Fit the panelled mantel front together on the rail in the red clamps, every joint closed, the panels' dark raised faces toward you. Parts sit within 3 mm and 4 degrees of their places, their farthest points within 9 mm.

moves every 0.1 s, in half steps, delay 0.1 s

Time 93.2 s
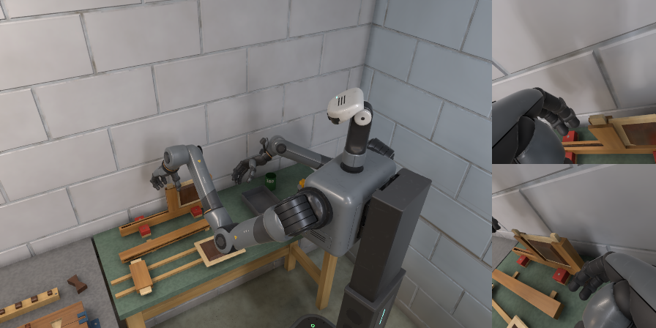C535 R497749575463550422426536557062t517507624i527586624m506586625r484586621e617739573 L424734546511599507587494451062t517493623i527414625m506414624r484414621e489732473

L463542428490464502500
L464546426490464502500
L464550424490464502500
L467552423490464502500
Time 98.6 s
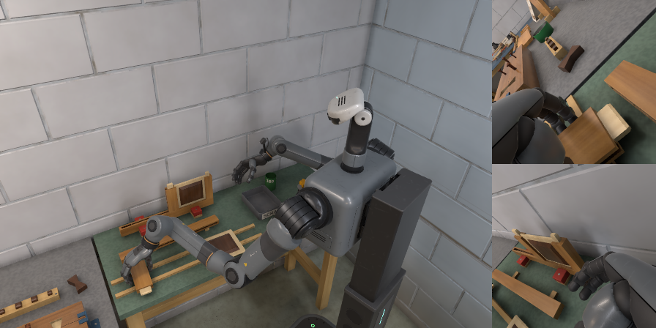C535 R497749575463550422426536557062t517507624i527586624m506586625r484586621e617740573 L400786483503600492590501544061t517491624i527411625m506416625r484413621e497745449

Lt500501500m500499500r500505500
Li499506500m500499500r500505500
Lr500505500
Li499506500r500500499
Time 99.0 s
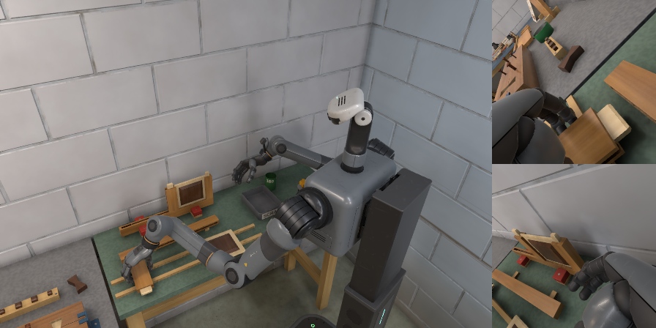C535 R497749575463550422426536557062t517507624i527586624m506586625r484586621e617740573 L400786483503600492590501544060t517492624i527415624m506416625r484418621e497745449

Lr500499500
L500494500i499505500
L500482500i499505500
L500466500t500492500i500503500m500502500r500501500
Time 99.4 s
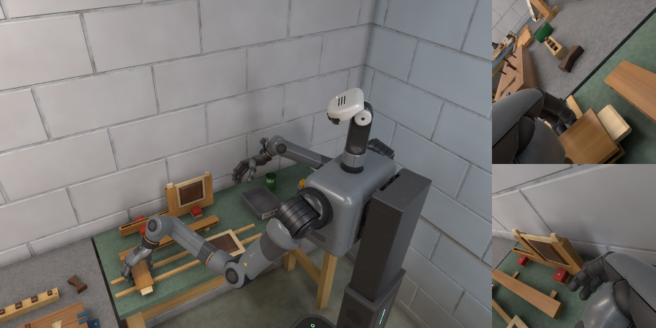C535 R497749575463550422426536557062t517507624i527586624m506586625r484586621e617740573 L400785483504600492590500544059t517493624i527419625m506416625r484418621e497745449

L500458500t501474497i499511499m500507499r500503499
L500462500t503459491i498520497m500512498r500505499
L501472498t504458488i498524495m500513497r500506499
L501484498t505457487i498527494m500516496r500506500
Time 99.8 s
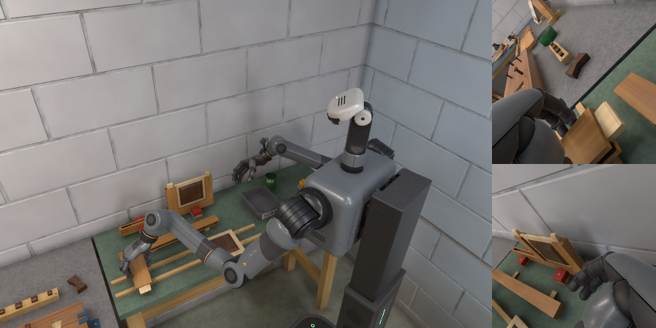C535 R497749575463550422426536557062t517507624i527586624m506586625r484586621e617740573 L400778483504600492590500544053t515488623i527418625m506417625r485421620e496744449

Lt506458488m500517496r500505500
Li498528494r500504500
Lr500504500
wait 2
L499500502t507458487r500499500
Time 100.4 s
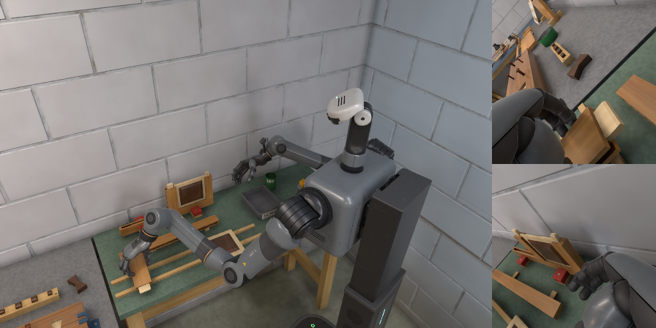C535 R497749575463550422426536557062t517507624i527586624m506586625r484586621e617740573 L400776483504600492590500544053t515487624i527419625m506417625r485427620e496744449

Lr500498501
hold
hold
L496488509505498504500
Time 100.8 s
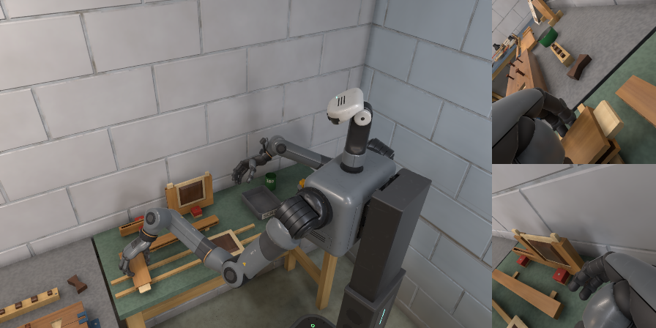C535 R497749575463550422426536557062t517507624i527586624m506586625r484586621e617740573 L400777483504600492590500544053t516487623i527418625m506417625r485427621e496744449

L487476518509498509500
L478462529517496515500
L472456538524494520500
L472454542527494523500
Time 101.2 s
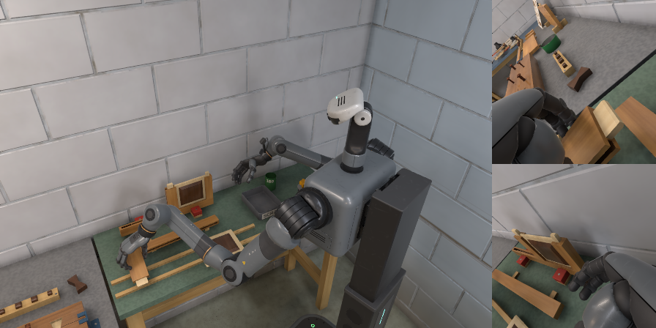C535 R497749575463550422426536557062t517507624i527586624m506586625r484586621e617740573 L396771488496600502588503547053t516487623i527418625m506417625r485427621e495744450

L470458546527496523500
L471462548529496522500
L473468549529496522500
L473470549529494522500
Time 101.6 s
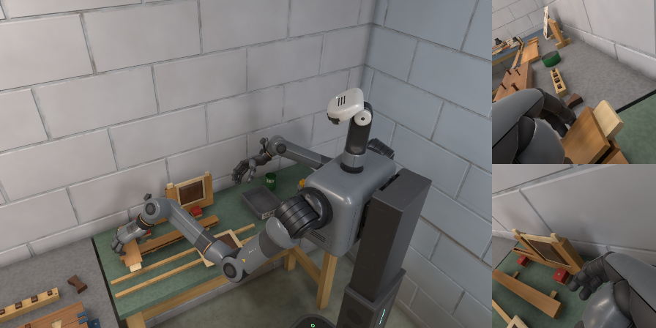C535 R497749575463550422426536557062t517507624i527586624m506586625r484586621e617740573 L389762499479595523586507551053t516487623i527418625m506417625r485427621e495743454

L476472548529494522500
L477476549529496522500
L480480548531496523500e505502509
L480482548532496521500
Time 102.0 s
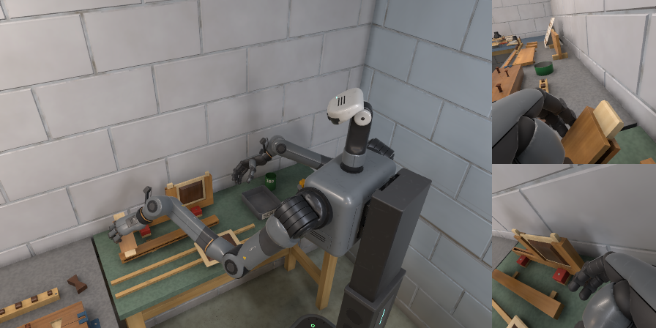C535 R497749575463550422426536558062t517507624i527586624m506586625r484586621e617740573 L383756510463583541583509555053t516487623i527418625m506417625r485427621e496743458

L484486550532496521500
L486486551532496521500
L486486549533498520500
L489486548532500517500
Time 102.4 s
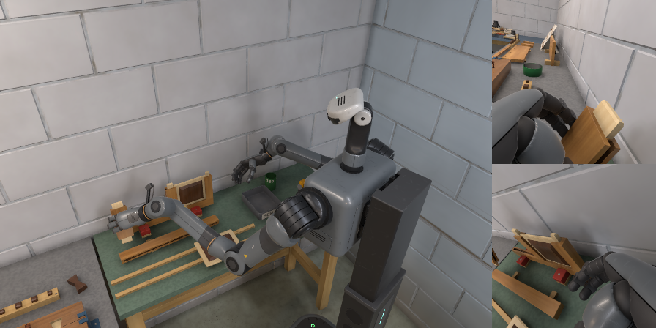C535 R497749575463550422426536558062t517507624i527586624m506586625r484586621e617740573 L379752521451565558580507559053t516487623i527418625m506417625r485427621e498744461

L491486544532498517500
L492490542532498517500
L493496539531500514500
L495508531524502511500
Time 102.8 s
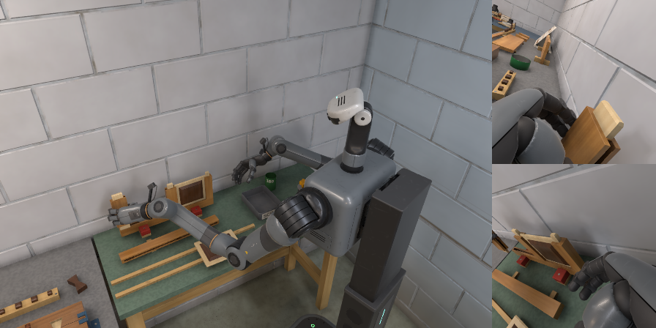C535 R497749575463550422426536558062t517507624i527586624m506586625r484586621e617740573 L377749531444543571579503561053t516487623i527418625m506417625r485427621e499743466

L497514521516502508500e496496500
L500512509
hold
L500498496
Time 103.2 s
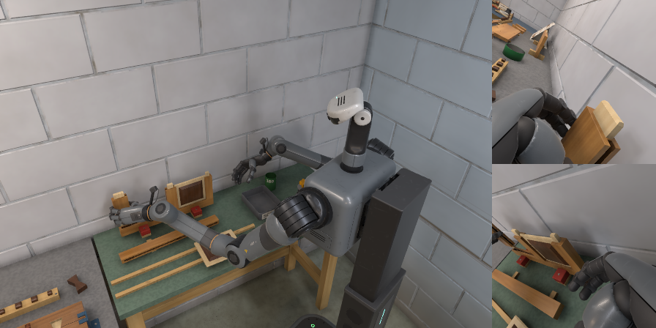C535 R497749575463550422426536558062t517507624i527586624m506586625r484586621e617739573 L376751536443533575580500560053t516487623i527418625m506417625r485427621e498742467

hold
L501500498
L500502500501502498500
L500504500501504498500
